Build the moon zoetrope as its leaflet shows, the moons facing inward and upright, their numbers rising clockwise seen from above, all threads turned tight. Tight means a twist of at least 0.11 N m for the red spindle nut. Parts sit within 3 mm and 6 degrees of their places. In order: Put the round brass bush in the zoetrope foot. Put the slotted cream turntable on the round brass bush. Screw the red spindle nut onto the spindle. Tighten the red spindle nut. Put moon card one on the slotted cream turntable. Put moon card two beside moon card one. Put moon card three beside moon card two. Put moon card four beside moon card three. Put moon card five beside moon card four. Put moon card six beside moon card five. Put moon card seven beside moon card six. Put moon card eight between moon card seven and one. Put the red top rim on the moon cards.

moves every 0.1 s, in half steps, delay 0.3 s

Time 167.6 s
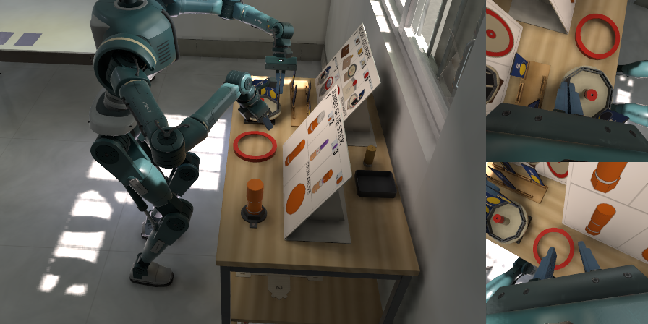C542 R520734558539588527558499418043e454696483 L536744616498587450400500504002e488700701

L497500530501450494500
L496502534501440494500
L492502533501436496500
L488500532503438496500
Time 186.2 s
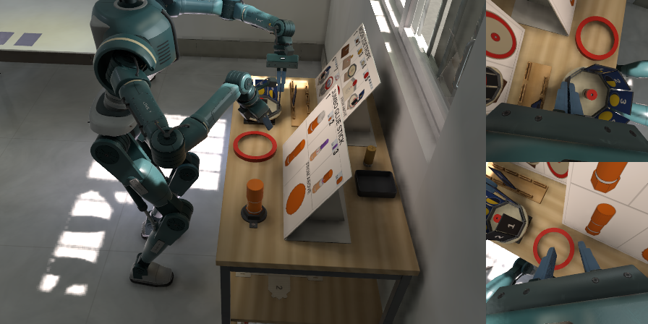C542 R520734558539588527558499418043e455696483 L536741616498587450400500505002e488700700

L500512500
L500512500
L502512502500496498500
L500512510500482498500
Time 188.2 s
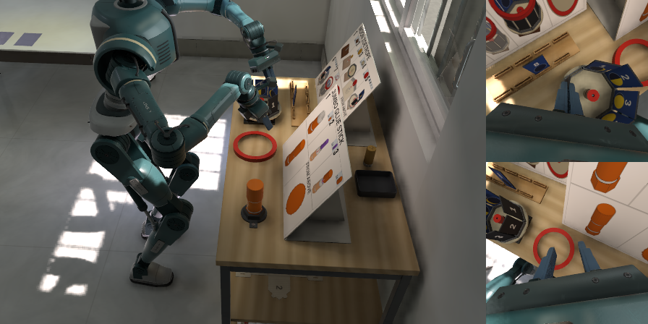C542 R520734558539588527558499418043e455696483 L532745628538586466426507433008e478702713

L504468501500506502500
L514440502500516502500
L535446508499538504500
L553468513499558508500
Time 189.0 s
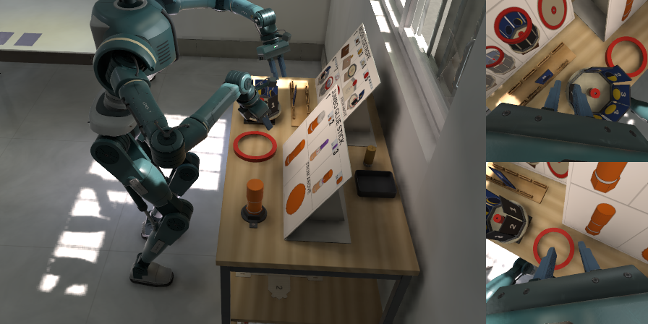C542 R520734558539588527558499418043e455696483 L540734630523587456409504460024e482696711

L527560509498532502500
L513570506500516500500
L504570503500506498500
L502560500
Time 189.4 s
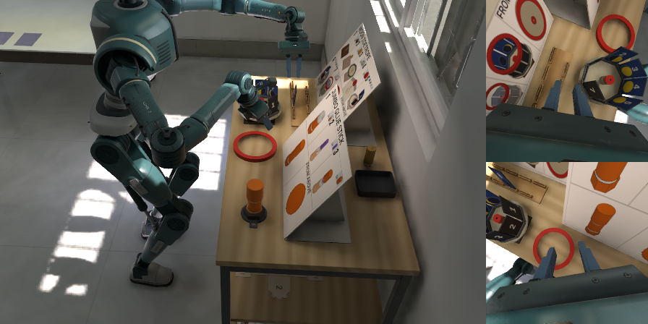C542 R520734558539588527558499418043e455696483 L551738632502587450400500497024e488697702

L500536500
hold
hold
L500500502
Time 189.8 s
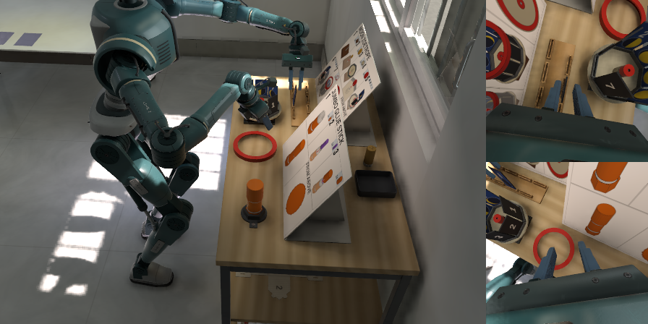C542 R520734558539588527558499418043e455696483 L552752633498586450400500504024e489703698

L500500502500500500476
L500500500
hold
hold
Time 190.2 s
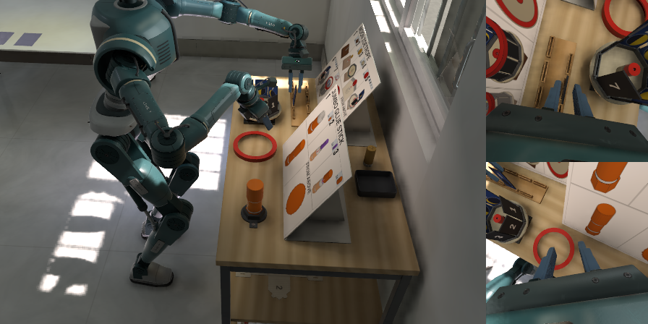C542 R520734558539588527558499418043e455696483 L552753633498587450400501504024e488704698

hold
hold
L500496498
L494470491
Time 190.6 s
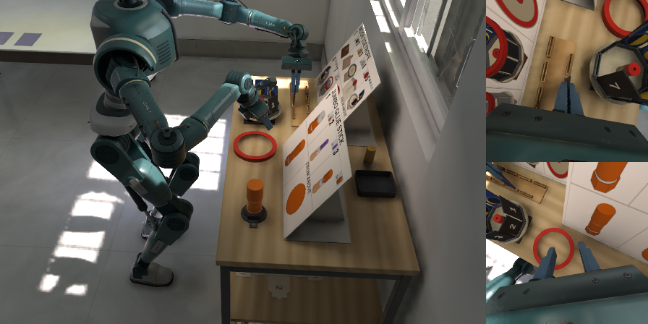C542 R520734558539588527558499418043e455696483 L552753633498587450400501504002e488704698

L484446477
L461446446
L444464425
L445480430
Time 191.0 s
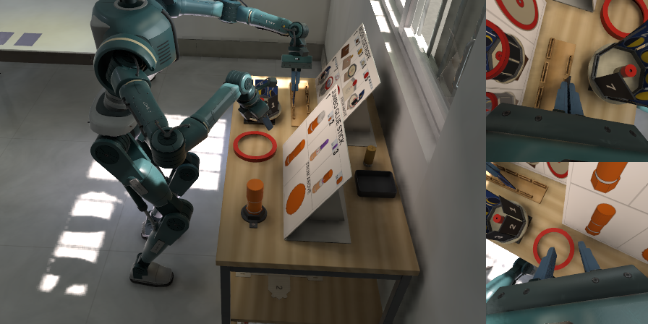C542 R520734558539588527558499418043e455696483 L552749632499587450400501504002e489703698

L460488448
L479494472
hold
L500500498500502500500
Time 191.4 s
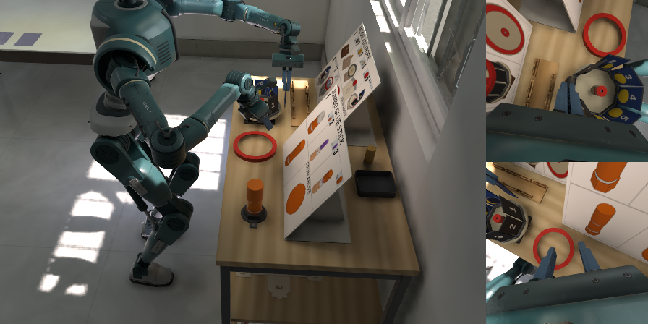C542 R520734558539588527558499418043e454696483 L541742618498587450400500504002e489701699

L500500500
hold
L498498502
L489498502
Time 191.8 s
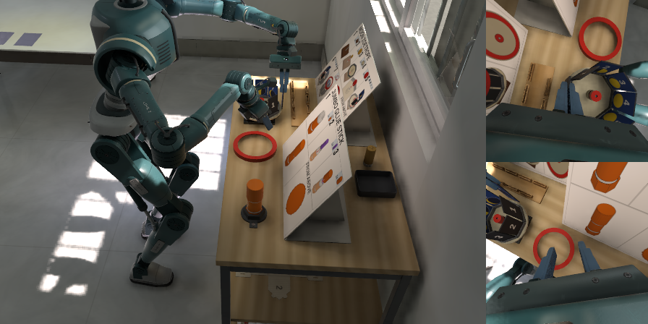C542 R520734558539588527558499418043e455696483 L539742616498586450400500505002e489701698

L481498503
L481500503
L489504502
L496506501
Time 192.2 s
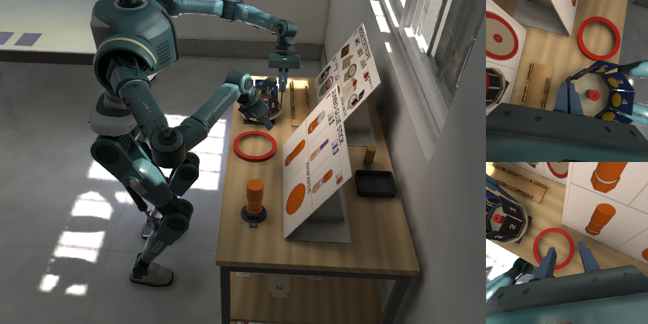C542 R520734558539588527558499418043e455696483 L538741616498587450400500505002e489701698

L498508500
L500510500
L500512500
L500512500
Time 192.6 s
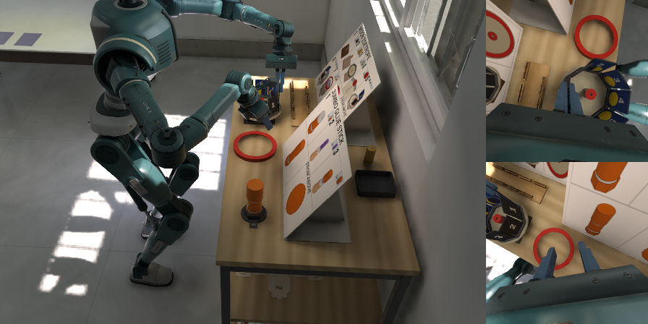C542 R520734558539588527558499418043e455696483 L535742616498586450400500505002e488701700

L500510502500498500500
L500506510500482498500
L500502520501464496500
L497502528501450496500
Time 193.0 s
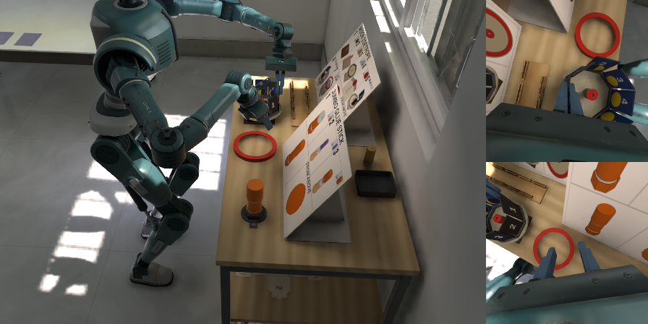C542 R520734558539588527558499418043e455696483 L536745616498586450400500505002e488702700

L494502533501440494500
L490500533503436494500
L488498532503438496500
L487500526503444496500
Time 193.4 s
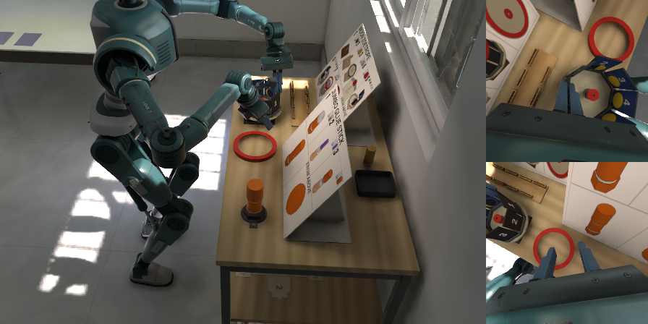C542 R520734558539588527558499418043e454696483 L535745622517586453404503471002e482702709

L488500520501454496500
L494500511500474498500
L499500504
hold
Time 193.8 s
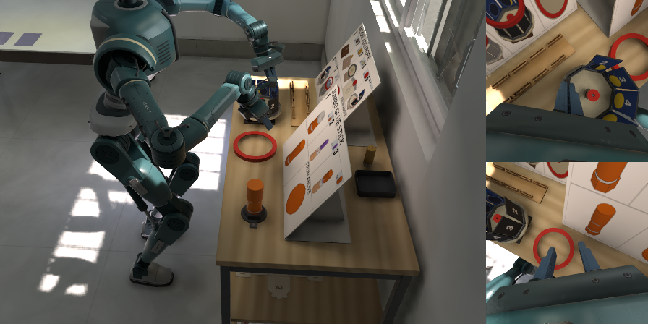C542 R520734558539588527558499418043e454696483 L532745627535586464421506438002e479702713

hold
R488520524500500500491 L500500500500498498512
R473540552
R463556573
R458562578 L500496500500500500507
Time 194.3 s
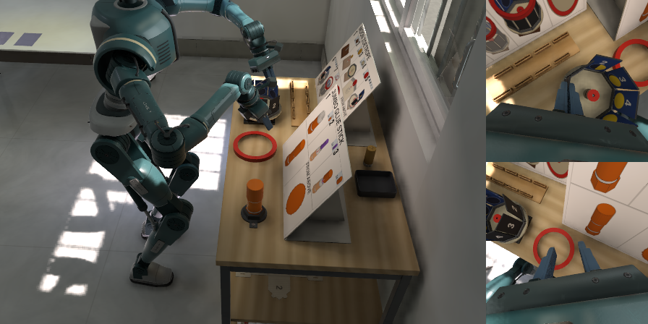C542 R520734558539588527558499418043e454696483 L531745628537586466426506433002e478703714

R455566582 L500466502
R458564578 L498436510500496502500e505468507
R464550565 L493430541500482502500e487462528
R473536548 L487442577498468502500e463466546
